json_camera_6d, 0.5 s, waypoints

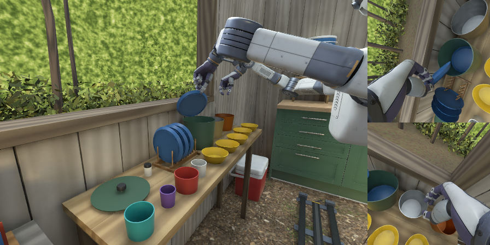R 263 -187 1099, -14 99 2, -83 -13 55, 20, tips 15 29 125, 24 65 126, 6 64 125, -10 40 67, -21 39 60. L 82 -149 838, -29 95 -9, 45 5 -89, 0, tips 15 -41 124, 23 -53 125, 7 -53 126, -10 -42 57, -22 -42 52. Base. Camera 362, 0 -97 -24
{"right": {"position": [0.263, -0.187, 1.099], "rotation": [-0.546, -0.061, -0.835, -0.825, -0.130, 0.549], "gripper": 0.020, "thumb": [0.015, 0.029, 0.125], "index": [0.024, 0.065, 0.126], "middle": [0.006, 0.064, 0.125], "ring": [-0.010, 0.040, 0.067], "little": [-0.021, 0.039, 0.060]}, "left": {"position": [0.082, -0.149, 0.838], "rotation": [0.843, 0.298, 0.448, 0.454, 0.055, -0.889], "gripper": 0.000, "thumb": [0.015, -0.041, 0.124], "index": [0.023, -0.053, 0.125], "middle": [0.007, -0.053, 0.126], "ring": [-0.010, -0.042, 0.057], "little": [-0.022, -0.042, 0.052]}, "base": [0.000, 0.000, 0.000]}

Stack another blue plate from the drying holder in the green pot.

{"right": {"position": [0.264, -0.187, 1.099], "rotation": [-0.547, -0.050, -0.836, -0.825, -0.135, 0.548], "gripper": 0.020, "thumb": [0.015, 0.029, 0.125], "index": [0.024, 0.064, 0.126], "middle": [0.006, 0.065, 0.126], "ring": [-0.010, 0.040, 0.066], "little": [-0.022, 0.039, 0.060]}, "left": {"position": [0.116, -0.177, 0.897], "rotation": [0.657, -0.142, 0.740, 0.753, 0.142, -0.642], "gripper": 0.000, "thumb": [0.017, -0.059, 0.117], "index": [0.021, -0.046, 0.122], "middle": [0.005, -0.042, 0.120], "ring": [-0.011, -0.043, 0.056], "little": [-0.021, -0.041, 0.052]}, "base": [0.000, 0.001, 0.000]}
